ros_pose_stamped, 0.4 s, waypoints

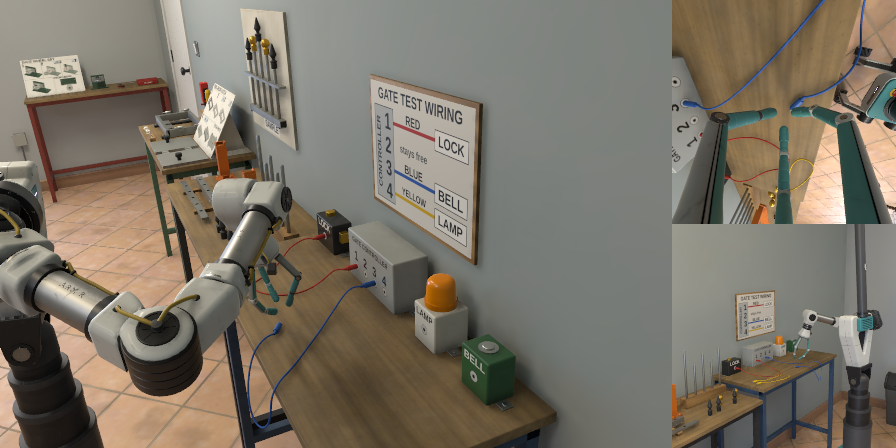R 528 -92 71, 22 23 -95, -93 35 -13, 26, tips 0 -19 200, 17 9 199, -17 10 200. Base. Camera 390 -1188 720, 23 89 -39, 96 -27 -7
pose: {position: {x: 0.5284, y: -0.0922, z: 0.0712}, orientation: {x: -0.568, y: 0.807, z: 0.032, w: 0.158}}
gripper: {position: 0.0258}
thumb: {thumb_x: 0.0000, thumb_y: -0.0191, thumb_z: 0.1995}
index: {index_x: 0.0170, index_y: 0.0094, index_z: 0.1993}
middle: {middle_x: -0.0169, middle_y: 0.0096, middle_z: 0.1997}
base: {forward: 0.0000, left: 0.0000, turn_left: 0.000}

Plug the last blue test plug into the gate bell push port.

pose: {position: {x: 0.5149, y: -0.0958, z: 0.0538}, orientation: {x: -0.605, y: 0.784, z: 0.084, w: 0.112}}
gripper: {position: 0.0261}
thumb: {thumb_x: 0.0000, thumb_y: -0.0188, thumb_z: 0.1995}
index: {index_x: 0.0174, index_y: 0.0098, index_z: 0.1993}
middle: {middle_x: -0.0166, middle_y: 0.0095, middle_z: 0.1996}
base: {forward: 0.0002, left: 0.0000, turn_left: 0.000}
